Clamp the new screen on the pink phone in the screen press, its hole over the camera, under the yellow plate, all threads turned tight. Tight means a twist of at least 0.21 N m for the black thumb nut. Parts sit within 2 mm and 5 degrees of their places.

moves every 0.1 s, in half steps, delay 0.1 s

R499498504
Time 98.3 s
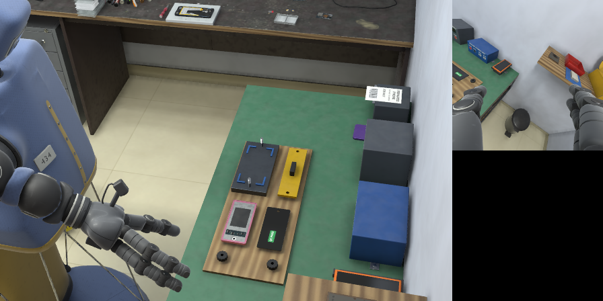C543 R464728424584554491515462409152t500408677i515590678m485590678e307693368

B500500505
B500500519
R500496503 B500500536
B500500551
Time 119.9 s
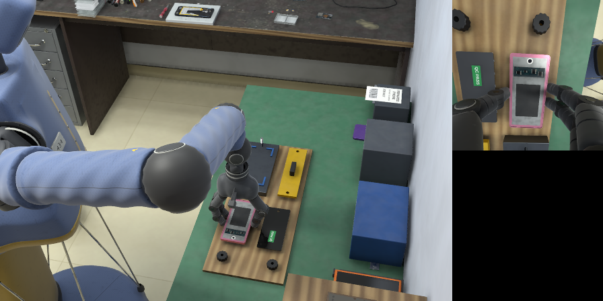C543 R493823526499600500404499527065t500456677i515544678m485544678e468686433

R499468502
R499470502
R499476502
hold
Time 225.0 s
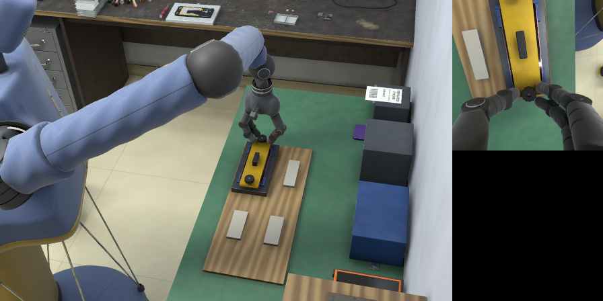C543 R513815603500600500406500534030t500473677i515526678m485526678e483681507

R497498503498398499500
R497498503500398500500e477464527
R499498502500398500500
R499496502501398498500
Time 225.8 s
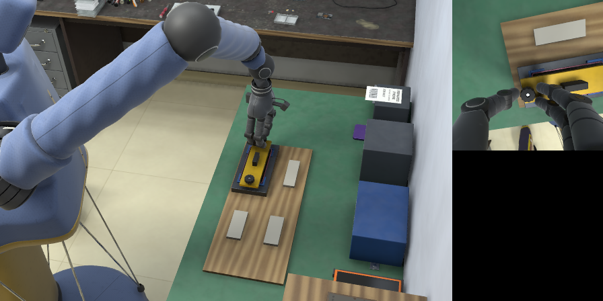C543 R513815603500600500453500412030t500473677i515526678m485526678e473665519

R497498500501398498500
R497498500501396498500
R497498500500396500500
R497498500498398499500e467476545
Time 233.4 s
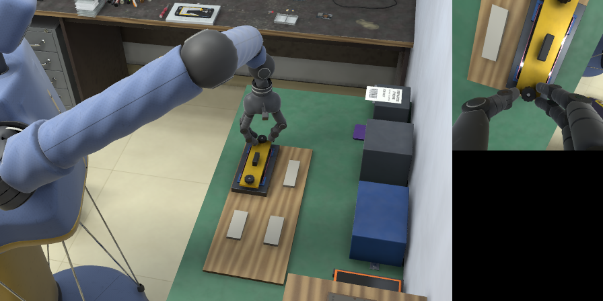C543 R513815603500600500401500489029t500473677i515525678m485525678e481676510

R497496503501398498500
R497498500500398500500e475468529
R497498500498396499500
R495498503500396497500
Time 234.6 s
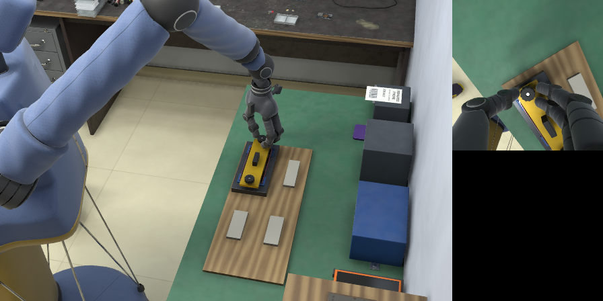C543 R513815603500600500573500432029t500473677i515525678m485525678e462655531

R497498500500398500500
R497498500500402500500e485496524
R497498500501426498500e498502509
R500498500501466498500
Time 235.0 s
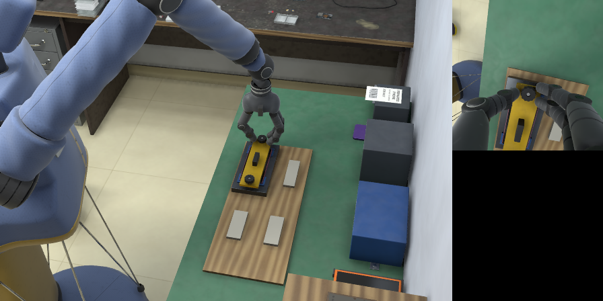C543 R512815603500600500600500500029t500473677i515525678m485525678e455651539

hold
hold
Rt500502499
R496496502t500506499i500496500m500496500e512510492
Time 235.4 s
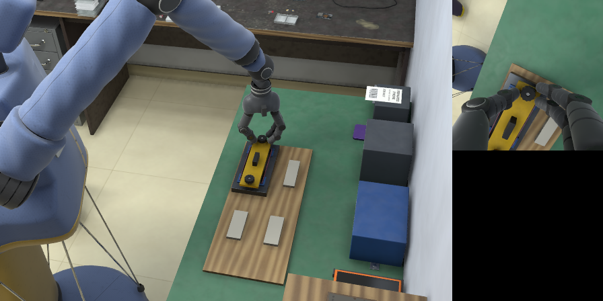C543 R513815603500600500599500515029t500473677i515525678m485525678e455651539

R494496500499502502500e517512486
Rt500505500e520514483
R497498503500510500500t500499500i500496500m500496500e521516481
R497498503498542499500i500501500m500496500e550538445
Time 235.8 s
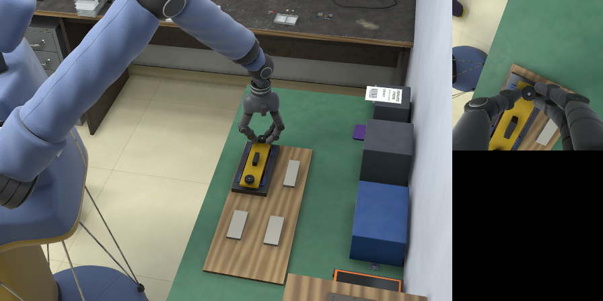C543 R512815603500600500599500513022t500478677i515522678m485522678e457652536

R497498503498578499500t500503499i500499500m500499500e576560415
R499498502500600500500t500507498i500497499m500497499
R499498502500606500500t500511497i500493498m500494498
R500498506500606500500t500512496i500492497m500493497
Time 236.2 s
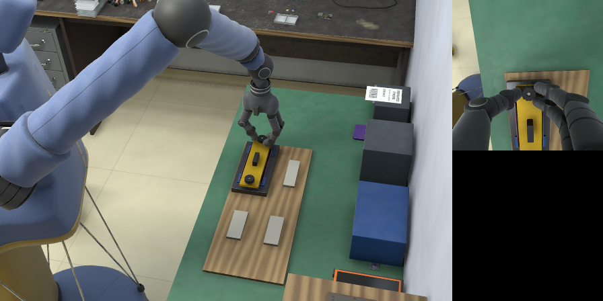C543 R512815603500600500590500457020t500478676i515521678m485520678e468660523

R500498506500606500500t500512496m500493498
R503498503500606500500t500512496i500491497
R503498503499604502500
R503498503499604502500i500492498e527540481
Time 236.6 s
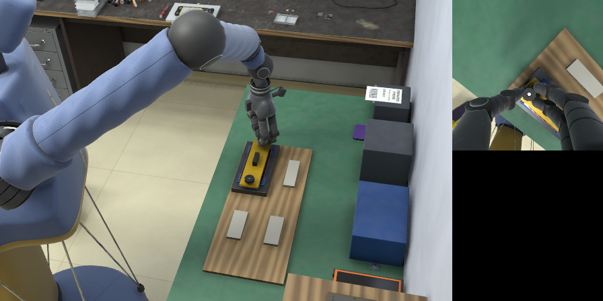C543 R512815603500600500534500406018t500479676i515520677m485519677e476669515

R502498501498606499500
R503498500498606499500
R503498500500606500500
R503498500500606500500e524542481
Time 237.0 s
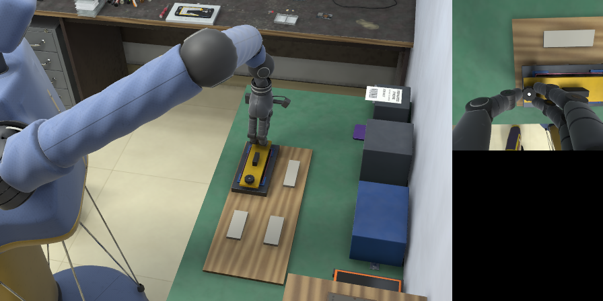C543 R513815604500600500458500409018t500479676i515520678m485519678e481677510

R501498498500604500500
R501498498500604500500
R500498497500604500500e517540486
R500498497499598502500e511526493
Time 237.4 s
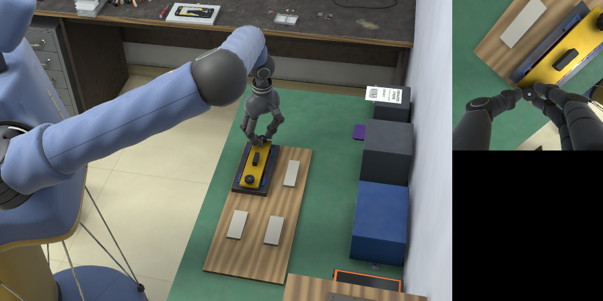C543 R513815603500600501407500464018t500480676i515520678m485520678e486686505

R500498497499592502500e508518497
R498498499500592500500
R498498499498596499500
R497498497500600500500e514536493
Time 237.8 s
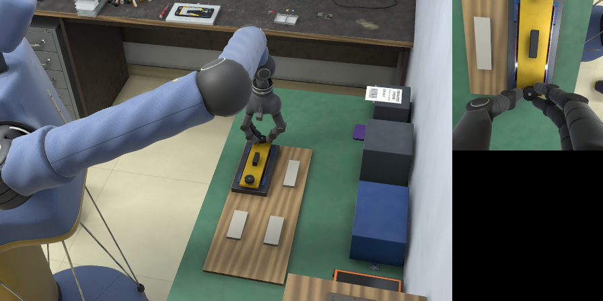C543 R514815603500600500403500524018t500480676i515521678m485520678e488691502

R496498499500600500500
R496498499500600500500
R497498500499600502500e512536495
R496498502499600502500t500510496i500490496m500492497
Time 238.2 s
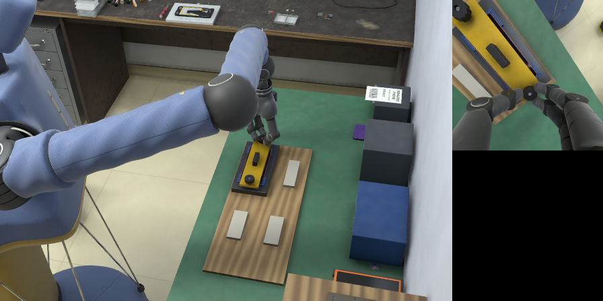C543 R513815602500600500452500588018t500481676i515521678m485520678e491698499

R496498502500600500500
R497498503500600500500e510532495
R497498503500600500500
R497496503500600500500
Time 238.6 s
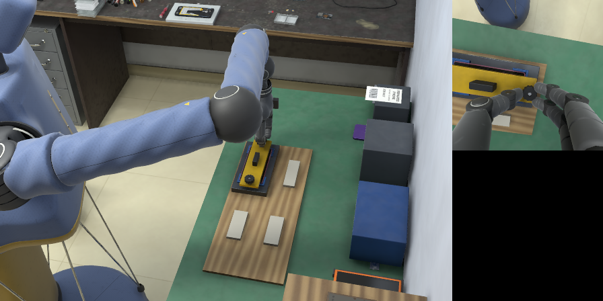C543 R513815602500600500523500597018t500480676i515521678m485519677e493705498

R499498504500600500500e507526501
R499498504500600500500
R499496504500596500500
R500496503500590500500e499494504
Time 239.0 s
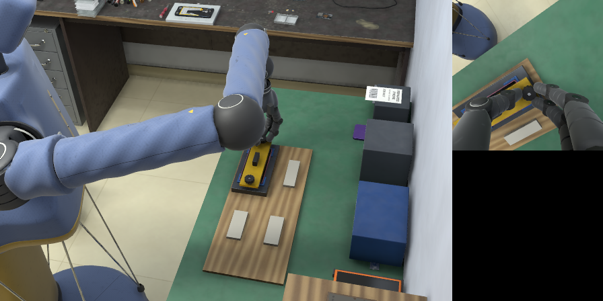C543 R512815602500600500582500557018t500479676i515520677m485519677e495710497

R500498503500566500500e495478506
R500496503498530499500i500492498m500495498
R500496503501508498500
hold
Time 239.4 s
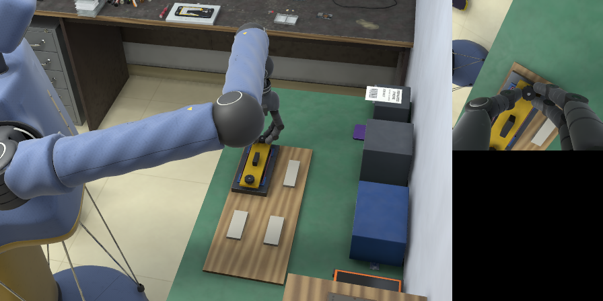C543 R512815603500600499598500522018t500479677i515520677m485518677e494709498

hold
Ri500493498
R500496503498496499500t500506498i500497499m500498499e497490503
R502496501498492499500t500499500i500501500m500501500e495480506
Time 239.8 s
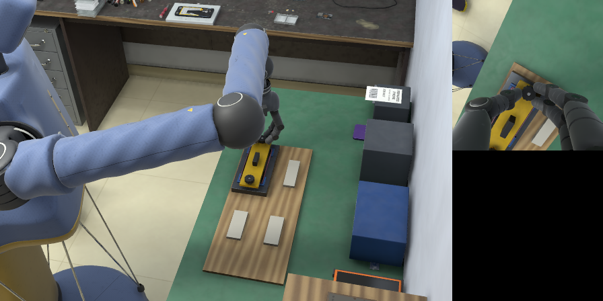C543 R512815603500600500598500521018t500479677i515520678m485518677e494709497

R502496501500484500500t500498500i500502500m500502500e495480506
R502496501500472500500t500498500i500503500m500503500
R502496501500442500500t500497500i500504500m500504500
R499498502500416500500e492476506
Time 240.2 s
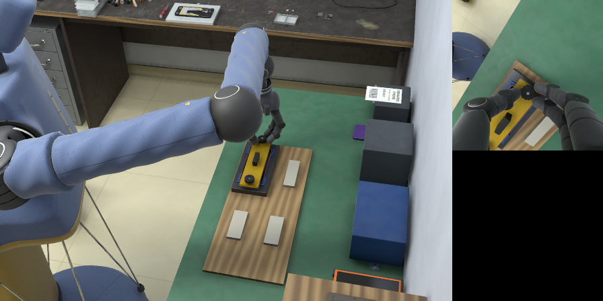C543 R513815602500600500593500537023t500475677i515522678m485520677e493705498

R497496503500402500500
R497496503500400497500
R499496502500400497500m500502501e491470508
R500498500500398500500m500502501
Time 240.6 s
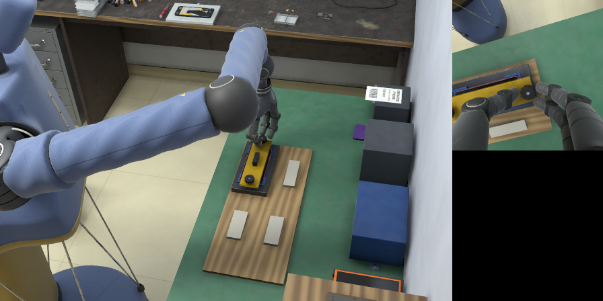C543 R513815602501600500546500589028t500473677i515525678m485523677e491700500

R499498502500398500500i500501500m500502501e488468514
R499498502500398500500
R499498502500398500500m500501500e486468517
R499498502500398500500m500501500
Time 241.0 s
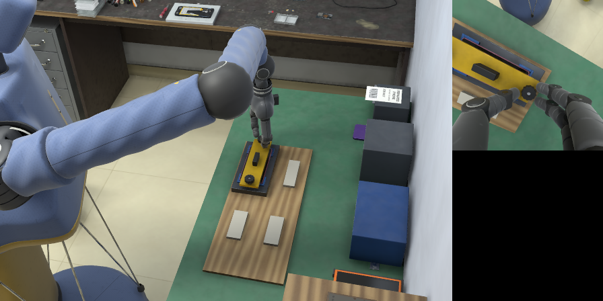C543 R513815602500600500473500596029t500473677i515525678m485524678e489692502

R497498503498398499500
R497496503500398497500e484466518
R497498503500398500500
R497496503500398500500e482464521
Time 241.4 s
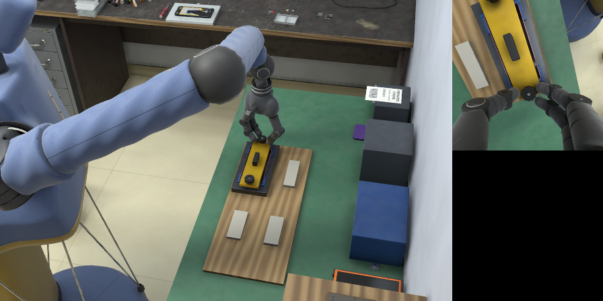C543 R513815602500600500415500552030t500473677i515526678m485525678e485684505

R500498503500398500500
R499496502501398498500
R497498503501398498500e479466524
R497498503500396500500
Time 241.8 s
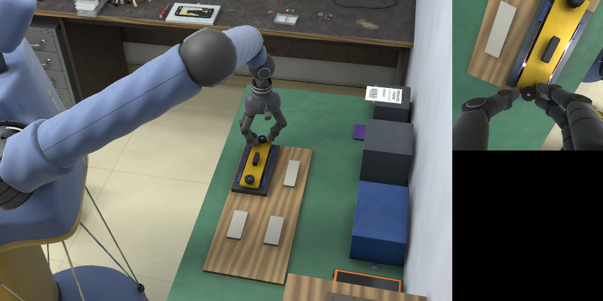C543 R513815603500600500402500479030t500473677i515526678m485525678e481677509

R497498503498394499500
R496498502501394498500e474466530
R496496502500394500500
R497496500500394500500
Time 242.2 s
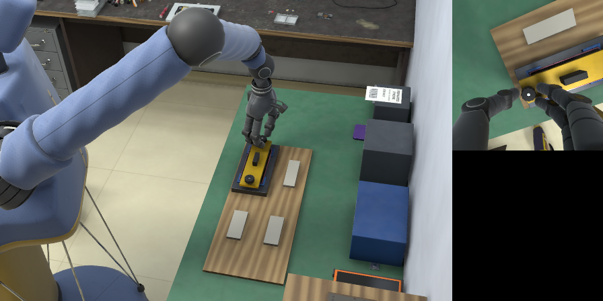C543 R513815603500600500445500416030t500473677i515526678m485525678e475668516

R496498502501394498500
R497498500501392498500e469470537
R496498502500392500500
R496496502500394500500
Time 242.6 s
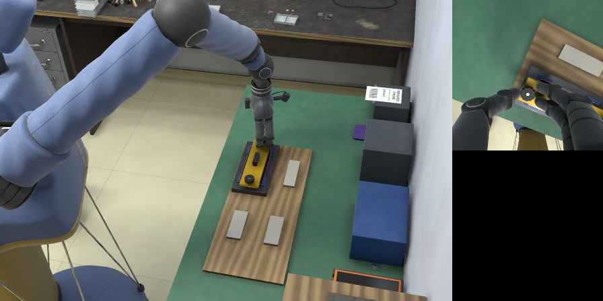C543 R513815603500600500521500402030t500473677i515526678m485525678e468660523

R496498502500394500500
R498498499500394500500e468478546
R498498499501404498500
R497498500501442498500
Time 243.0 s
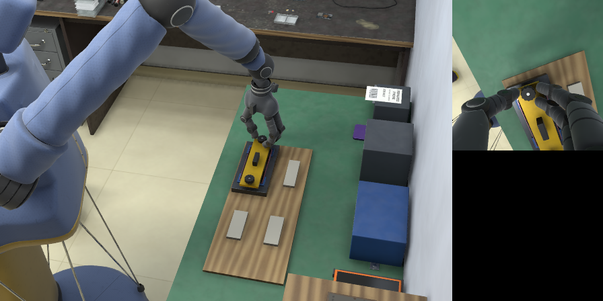C543 R513815603500600499584500445030t500473677i515526678m485525678e461654532

R497498500500478500500
R499498502
hold
Rt500506500i500495500m500495500
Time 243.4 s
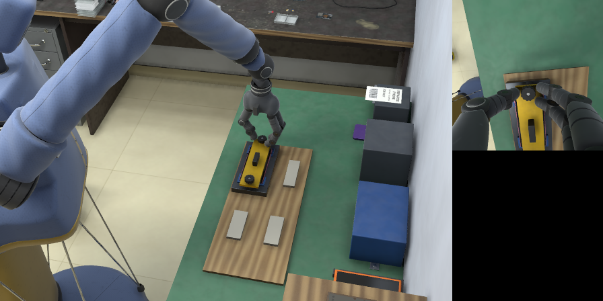C543 R513815603500600500592500461030t500473677i515526678m485525678e458653535

R496498502500502500500e511508493
Rt500506500i500495500m500495500e517512486
R499498502500504500500t500500499i500495500m500495500e520516483
R500498503500512500500t500505498i500497499m500497499e528522474
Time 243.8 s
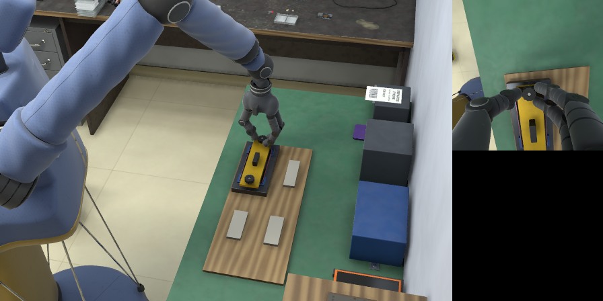C543 R512815603500600500592500460021t500478677i515522678m485521678e460653534

R500498503500542500500t500511495i500493497m500494497e556548440
R500498503500574500500t500517494i500491496m500491496e584580408
R502498501500590500500t500516494i500490496m500489496e576582420
R502496501500594500500t500516494i500489496m500488496
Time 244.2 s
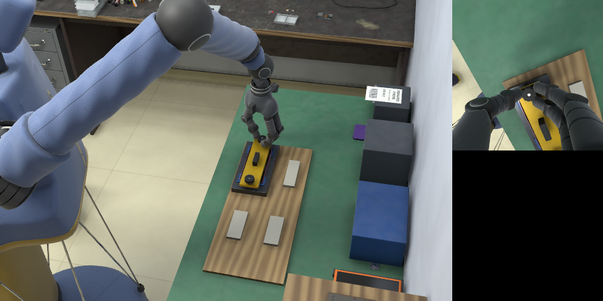C543 R512815603500600500576500435018t500479676i515520678m485520678e470662521

R500496503498596499500t500517493
R502496501497596500500
R502496501499596502500
R502496501500598500500t500516494
